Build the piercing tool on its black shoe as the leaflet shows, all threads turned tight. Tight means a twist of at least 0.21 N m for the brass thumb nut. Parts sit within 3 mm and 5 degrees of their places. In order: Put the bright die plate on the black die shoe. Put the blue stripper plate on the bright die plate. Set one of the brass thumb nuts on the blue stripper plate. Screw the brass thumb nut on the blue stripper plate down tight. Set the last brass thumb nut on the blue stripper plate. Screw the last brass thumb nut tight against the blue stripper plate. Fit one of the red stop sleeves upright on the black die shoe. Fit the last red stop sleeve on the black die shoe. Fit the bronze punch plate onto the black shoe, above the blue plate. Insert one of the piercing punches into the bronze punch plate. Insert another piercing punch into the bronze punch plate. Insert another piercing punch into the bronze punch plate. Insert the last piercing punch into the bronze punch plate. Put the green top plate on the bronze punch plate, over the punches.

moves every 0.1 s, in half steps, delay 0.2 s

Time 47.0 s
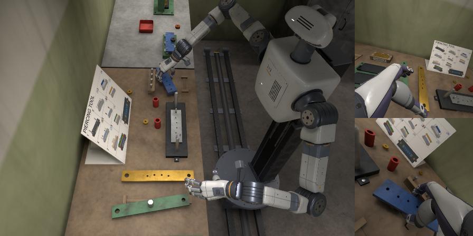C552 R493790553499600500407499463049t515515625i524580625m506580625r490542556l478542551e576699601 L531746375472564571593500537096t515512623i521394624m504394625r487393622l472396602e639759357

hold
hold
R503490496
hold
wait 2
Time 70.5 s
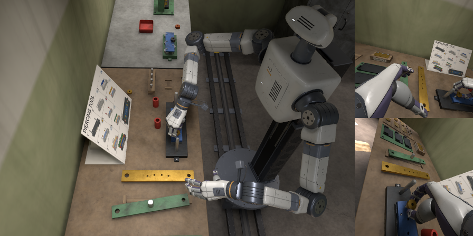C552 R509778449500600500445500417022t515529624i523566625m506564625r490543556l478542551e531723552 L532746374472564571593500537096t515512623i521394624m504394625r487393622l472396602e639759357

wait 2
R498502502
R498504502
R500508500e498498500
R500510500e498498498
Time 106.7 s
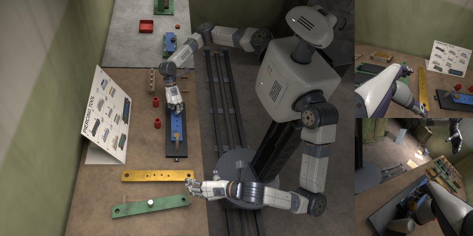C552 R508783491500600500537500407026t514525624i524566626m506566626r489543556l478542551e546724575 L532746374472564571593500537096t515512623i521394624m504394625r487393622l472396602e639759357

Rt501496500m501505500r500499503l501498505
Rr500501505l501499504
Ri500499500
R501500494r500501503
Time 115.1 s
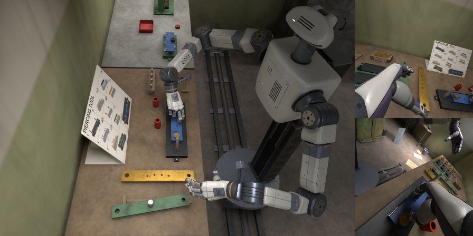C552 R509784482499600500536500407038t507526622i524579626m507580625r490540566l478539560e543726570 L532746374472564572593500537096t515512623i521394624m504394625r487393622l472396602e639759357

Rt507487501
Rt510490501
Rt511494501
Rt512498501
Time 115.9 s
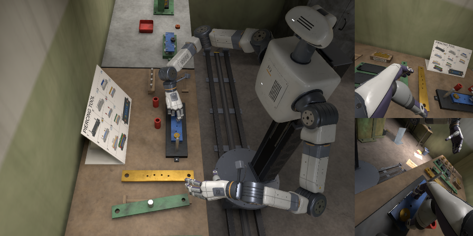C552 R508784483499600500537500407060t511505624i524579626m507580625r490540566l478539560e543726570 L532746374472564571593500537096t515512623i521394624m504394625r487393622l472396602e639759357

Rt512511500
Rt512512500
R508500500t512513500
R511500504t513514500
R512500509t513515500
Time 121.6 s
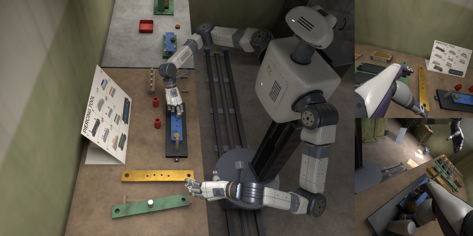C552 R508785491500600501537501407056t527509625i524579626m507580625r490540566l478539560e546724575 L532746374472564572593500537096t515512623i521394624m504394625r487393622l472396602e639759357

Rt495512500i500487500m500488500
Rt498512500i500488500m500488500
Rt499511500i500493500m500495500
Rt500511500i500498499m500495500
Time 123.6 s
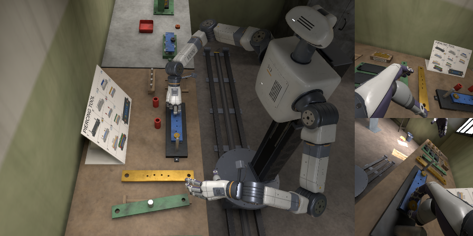C552 R508785491500600500504500400021t513527624i524562625m506564625r490541557l478541552e551722580 L532746374472564571593500537096t515512623i521394624m504394625r487393622l472396602e639759357

R498500502500518500500
R498500502500528500500
R498498502500520500500
Rt508528489m500486493
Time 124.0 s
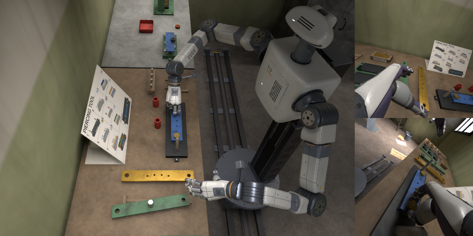C552 R508785491500600500496500400021t513527624i524562625m505564625r490543556l478542551e552722582 L532746374472564572593500537096t515512623i521394624m504394625r487393622l472396602e639759357

hold
R498500502502502500500
hold
Rt506529489i497483493
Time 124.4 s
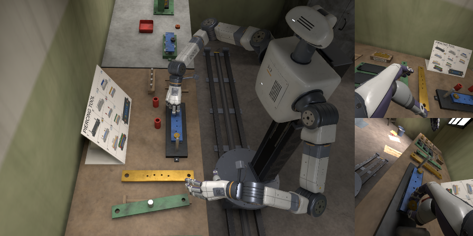C552 R508785491500600500491500400021t514527624i524562625m506563625r490543556l478542551e552721582 L532746374472564572593500537096t515512623i521394624m504394625r487393622l472396602e639759357

R500500502500504500500
R500500502500518500500
R500498502500528500500
R500498502500522500500t507530488i496483493m499485493
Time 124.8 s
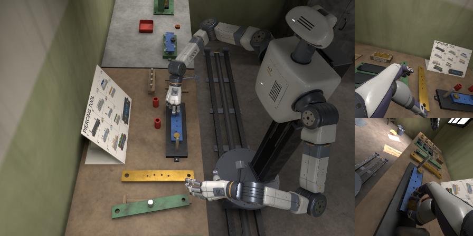C552 R508785491500600500489500401021t514527624i525562625m506563624r490543556l478542551e552721582 L532746374472564572593500537096t515512623i521394624m504394625r487393622l472396602e639759357

hold
Rt509530488i496482493
hold
R498498502500504502500t509531488m500484493
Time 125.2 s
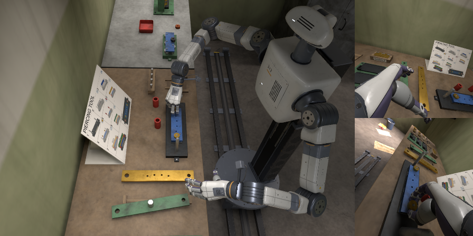C552 R508785491500600500476500403020t513527623i525562625m505564624r490543556l478542551e553721583 L532746374472564572593500537096t515512623i521394624m504394625r487393622l472396602e639759357

R500500502502518500500
R500498500502528500500
R500498500500520500500
hold
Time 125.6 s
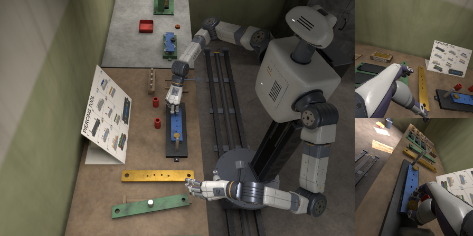C552 R508785491500600500472500404020t514527624i526562625m506563624r490543556l478542551e554721584 L532746374472564572593500537096t515512623i521394624m504394625r487393622l472396602e639759357

Rt509530488i495482493m500485493
R500500502500502500500
hold
R500500502500506500500
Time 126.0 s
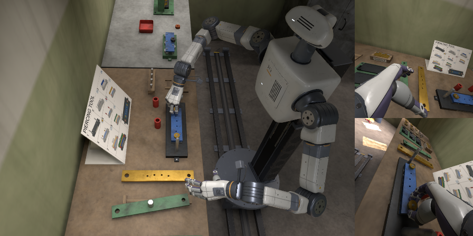C552 R508785491500600500464500407020t514527624i526562625m506563625r490543556l478542551e554721584 L532746374472564571593500537096t515512623i521394624m504394625r487393622l472396602e639759357

R500500502502518500500t509529489m499486494e502496502
R500498502502528500500
R500498502500522500500
hold
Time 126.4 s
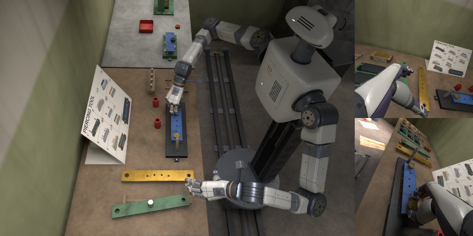C552 R508785491500600500459500409021t513527624i525562625m507564625r490543556l478542551e555721584 L532746374472564571593500537096t515512623i521394624m504394625r487393622l472396602e639759357

hold
R500500502500504500500t511529489
R500500502500516500500
R500500502502528500500
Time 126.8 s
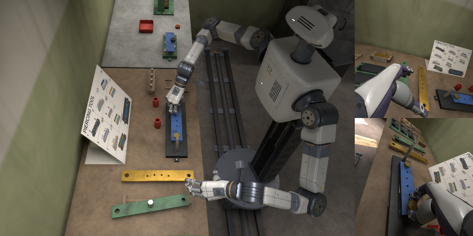C552 R508785491500600500451500413021t514527624i525562625m507564625r490543556l478542551e555721585 L532746374472564572593500537096t515512623i521394624m504394625r487393622l472396602e639759357

R500500500502524500500
hold
hold
hold
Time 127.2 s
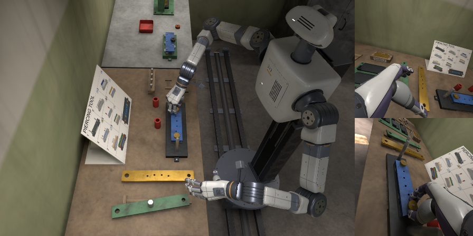C552 R508785491500600501440500420021t514527624i525562625m507564625r490543556l478542551e556722585 L532746374472564572593500537096t515512623i521394624m504394625r487393622l472396602e639759357

R500500502500516500500
R500500502500530500500
R497500504500526500500
Rt502526490i496484493m499484493
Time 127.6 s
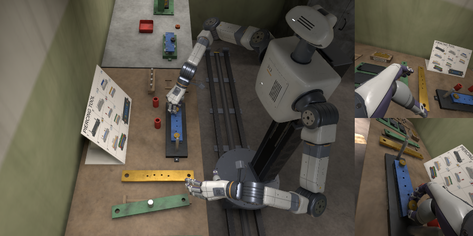C552 R508785491500600500437500423020t517527624i525561625m507564625r490543556l478542551e556722584 L532746374472564572593500537096t515512623i521394624m504394625r487393622l472396602e639759357

Rt495519493
Rt490511495i498489495m499488494
R498498512t489510496i499490496m499489495
R497492514t490509496
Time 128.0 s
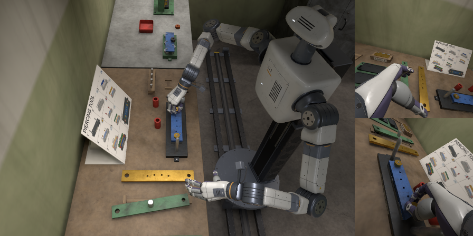C552 R508785490500600500429500430002t529542619i523557624m506562624r490543556l478542551e556724584 L532746374472564572593500537096t515512623i521394624m504394625r487393622l472396602e639759357

R495486513t490508497i498491497
R495476513t490506498i498493497m500489495
R495468513t490505499i498489497m500485495
R495468513t490503500i498490497m500486496
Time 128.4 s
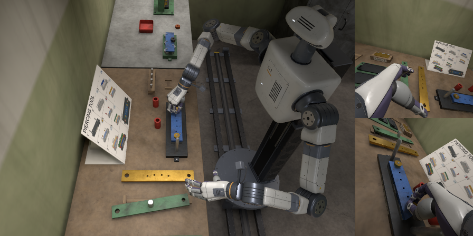C552 R508784489501600500429501430000t528546618i523556624m505563625r490543556l478542551e556724584 L532746374472564572593500537096t515512623i521394624m504394625r487393622l472396602e639759357

R503480507t495501500i499495498m500493498
Rt494487506i501506501m501510505r500498507l501498506
hold
Rr500498506
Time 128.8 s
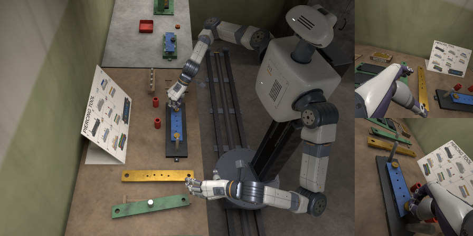C552 R508779492500600500428500430000t521546619i523555624m506550621r490543556l478542551e556721585 L532746375472564571593500537096t515512623i521394624m504394625r487393622l472396602e639759357

Rr500500502
Rr500500502l500500502
Rt499490500i500510500m500510500r500500502
Rt500484500i500516500m500516500r500500502
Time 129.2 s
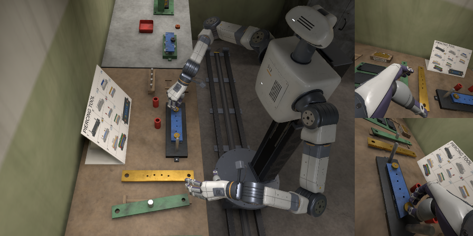C552 R508779491500600500428500430011t516534624i524560625m506560626r490541563l479540557e556721585 L532746374472564572593500537096t515512623i521394624m504394625r487393622l472396602e639759357

Rl500499501
Rr500499501
hold
hold
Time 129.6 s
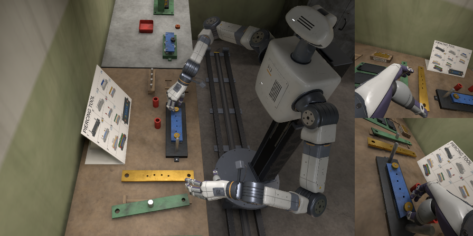C552 R508779491500600500428500430038t515521625i524574625m506574626r490541565l478540559e556721585 L532746374472564572593500537096t515512623i521394624m504394625r487393622l472396602e639759357

hold
hold
R500500500500486500500
R500500502500458500500
R497500504500436500500
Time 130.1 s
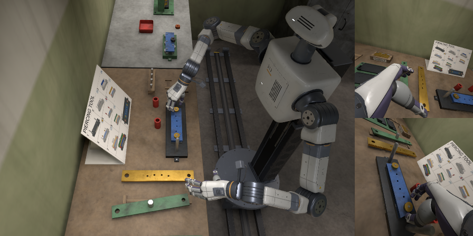C552 R508779491500600500429500430043t515518624i524576625m506576626r490540566l478539559e556721585 L532746374472564571593500537096t515512623i521394624m504394625r487393622l472396602e639759357

R498500502498426500500
R498500500498424500500
R500498500498424500500
R500498498498438500500
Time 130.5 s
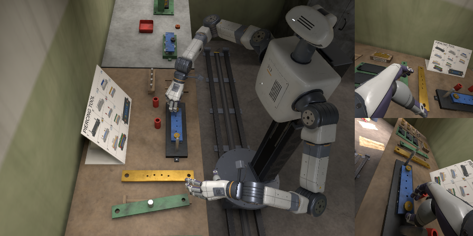C552 R508779492500600500466500406044t515518624i524576625m506576626r490540566l478539559e555718585 L532746375472564571593500537096t515512623i521394624m504394625r487393622l472396602e639759357

R500498498498466500500
hold
R502500500500498500500
hold
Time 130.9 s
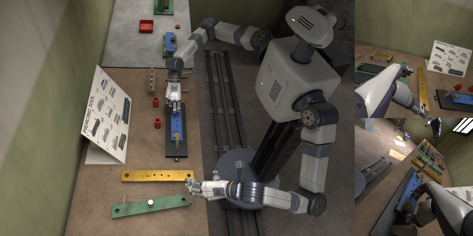C552 R508779491500600499501499400044t515518624i524576625m506576626r490540566l478539559e551720582 L532746374472564571593500537096t515512623i521394624m504394625r487393622l472396602e639759357

R500500500
R498502500
R498508500502500502500
R500516498
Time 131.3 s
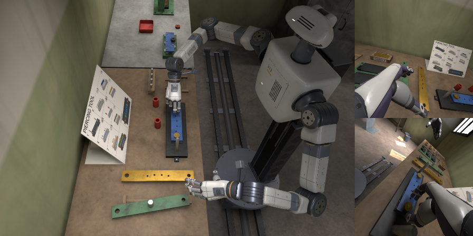C552 R508779491500600499501499400044t515518624i524576625m506576626r490540566l478539559e551720582 L532746374472564571593500537096t515512623i521394624m504394625r487393622l472396602e639759357

R502524498
R500526500
R500522502
R500514502500502500500
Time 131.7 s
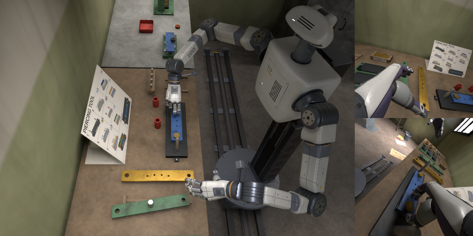C552 R508782491499600500502500400043t515518624i524576625m506576626r490540566l478539559e551721581 L532746374472564571593500537096t515512623i521394624m504394625r487393622l472396602e639759357

R500506502t499499500
R500502502500500500500t499498500
hold
hold
Rt500511500i500489500m500489500
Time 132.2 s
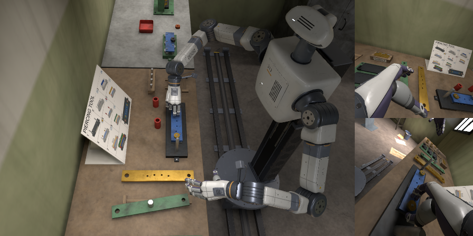C552 R508784491499600501501501400043t515518624i524576625m506576626r490540566l478539559e551722580 L532746374472564571593500537096t515512623i521394624m504394625r487393622l472396602e639759357

Rt500512500i500488500m500487500
Rt500512500i500488500m500487500
Rt500504500
Rt501506498i499496499m500496498
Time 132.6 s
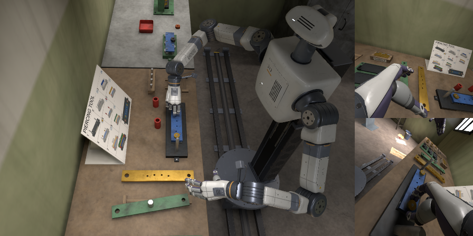C552 R508785491499600501501501400028t515525625i524568626m506568626r490540566l478539559e551722580 L532746374472564571593500537096t515512623i521394624m504394625r487393622l472396602e639759357

Rt503524491i498489496m499489494r500501498l501500498
Rt505538483i497482493m499483491r500500497
Rt505541481i497480492m499481490r500500497l501501497
Rt506541480i496479492m499480490r500500497
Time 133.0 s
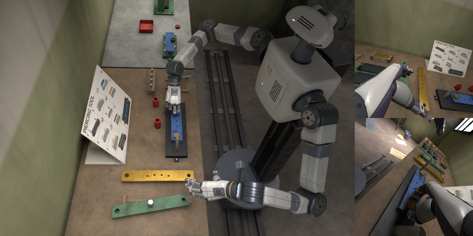C552 R508785491499600501501501400023t515527624i524565626m506564626r490540565l478539559e551722580 L532746374472564572593500537096t515512623i521394624m504394625r487393622l472396602e639759357

Rr500500497l501500498
Rt505539482i496480493m498481491r500500497l500500498
Rt505536483i497481493m499483491r500500497l500500498
Rt504534485i497482493m500484492l500500498
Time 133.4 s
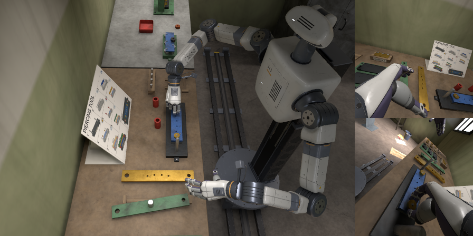C552 R508785491499600501501501400021t515529624i524565625m506564625r490540561l479540556e551722581 L532746374472564571593500537096t515512623i521394624m504394625r487393622l472396602e639759357

R500500500500516500500t504531487i498484494m501486493r500501497l500501498
R500500500500548500500t504530488l500501498
R500500500500562500500i498485495m499486494
R500498500500542500500t505529488r500501499l500501499
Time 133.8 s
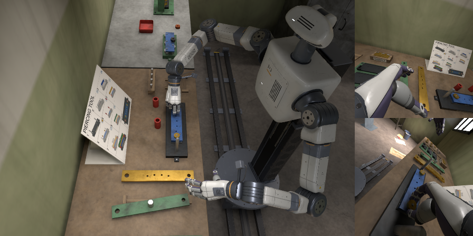C552 R508785491499600501497501400021t515528624i524565625m507564625r490540558l479540553e551722581 L532746374472564571593500537096t515512623i521394624m504394625r487393622l472396602e639759357

R498498500500516500500l500501499
hold
Rt510530489i496485495m499485493r499501499
R502498498500504500500
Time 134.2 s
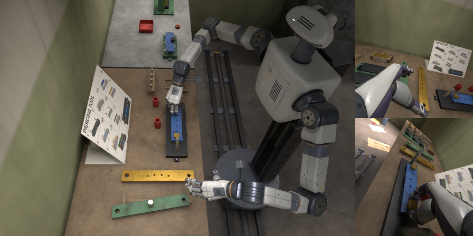C552 R507785491500600501468501405020t511529624i525564625m506564625r490542557l478542551e554721584 L532746374472564571593500537096t515512623i521394624m504394625r487393622l472396602e639759357

R502500498500518500500
R500500498500528500500
R502498498500520500500t511530487i497484494r500501500
hold
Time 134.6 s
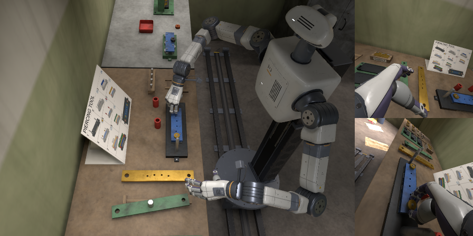C552 R507785491500600501464501407020t511529624i524564625m506563625r490542556l478542551e554721584 L532746375472564571593500537096t515512623i521394624m504394625r487393622l472396602e639759357

hold
R502498498500502500500t513532487i497483494
Rt514534486m500486494
Rt514534485
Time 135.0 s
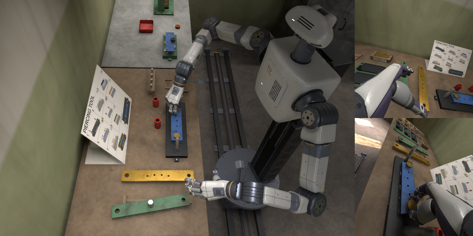C552 R507785491500600501456500410019t510529623i524564625m506563624r490543556l478542551e555721584 L532746375472564571593500537096t515512623i521394624m504394625r487393622l472396602e639759357

Rt510523492i497488496m499490496
R502498498t502505499i499497499m499497499
Rt500498500i500502500m499501500
Rt500497500i500504500m500504500
Rt501494500i500507500m500507500r500499501l500500501
Rt504492500i499508500m501510500r500498503l500498504
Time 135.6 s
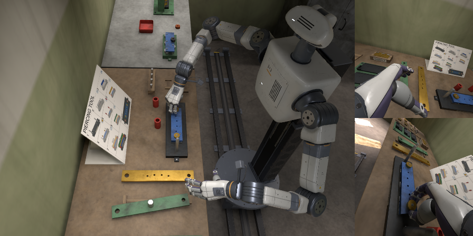C552 R507785491500600501456500410022t509527624i525565625m506564625r490543556l478542551e555721584 L532746374472564571593500537096t515512623i521394624m504394625r487393622l472396602e639759357

Rt505493500i499505500m501507500r500497504l500499503
Rt504497500r500499506l501498505
R500502500500490500500t502501500l501500503
R500502502502462500500r500500503l500500503
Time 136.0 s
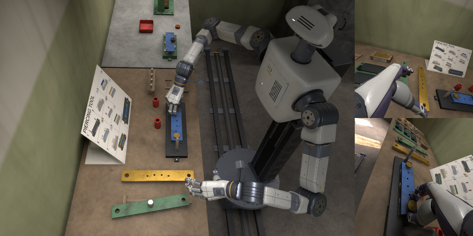C552 R508784491500600501455500410039t513519624i524573625m506573625r490541559l478540554e555721584 L532746374472564571593500537096t515512623i521394624m504394625r487393622l472396602e639759357

R500500502502434500500r500500502l500500502
R498498500498438500500r500500502
R499498496498466500500r500500502
Rt500500501r500500502l501500501
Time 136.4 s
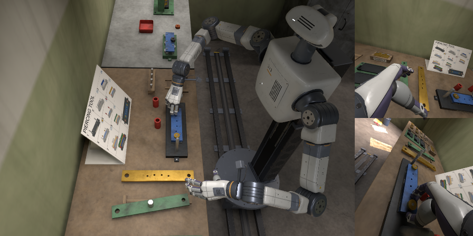C552 R508785492499600501485501401038t514520624i524573625m507574625r490540564l478540558e552721582 L532746374472564571593500537096t515512623i521394624m504394625r487393622l472396602e639759357

hold
hold
Rt500511500i500489500m500489500
Rt500513500l500499501
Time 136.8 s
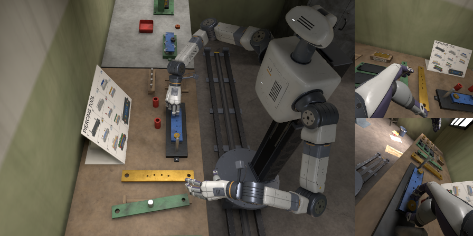C552 R508784491499600501493501400038t515520624i524573625m507574625r490540566l479540559e552721581 L532746374472564571593500537096t515512623i521394624m504394625r487393622l472396602e639759357

Ri500489500m500489500
Rt501511497i499498499m499499499r500500499l500500499
Rt503527489i498490496m499492495r500500497l501500498
Rt505538481i497484493m499486492l501500497
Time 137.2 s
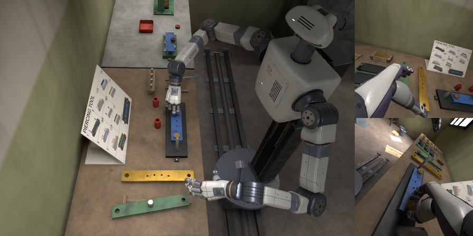C552 R508784491499600501493501400024t514526626i524565626m507565626r490540566l479539560e552721581 L532746374472564571593500537096t515512623i521394624m504394625r487393622l472396602e639759357

Rt505538482i497482493r500500497l501500497
Rt506539480i497480492m499484492r500500497
Rr500500497l501500498
Rr500500497l500500498
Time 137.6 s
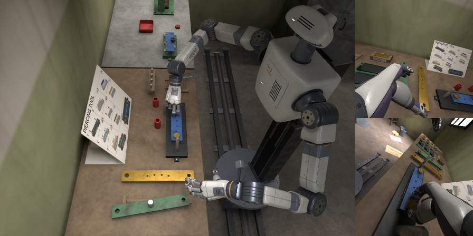C552 R508785492499600501493501400021t514530624i524566625m506565624r490540563l479539556e552721582 L532746375472564571593500537096t515512623i521394624m504394625r487393622l472396602e639759357

Rr500500497l500500498
R498498498500514500500
R498498498500538500500r500501497l500501498
R498498498500544502500
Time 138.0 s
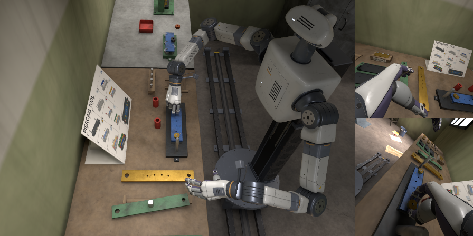C552 R508785492500600501493501400020t514530624i524565625m505564624r490540560l479539554e552721582 L532746375472564571593500537096t515512623i521394624m504394625r487393622l472396602e639759357

R496498497498526502500
hold
Rt511537482m501485494r499501499l500501499
hold
